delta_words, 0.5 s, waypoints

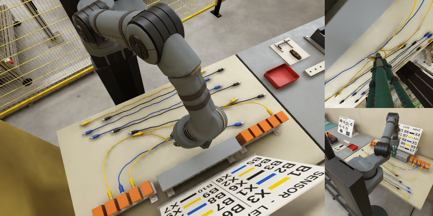R 29 700 213, -23 96 15, -87 -13 -48, 19. Base. Camera 1683, -3 89 45, 100 4 0

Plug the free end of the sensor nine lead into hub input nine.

R left 59 down 19 near 30 cw 20 close 9 B500500500
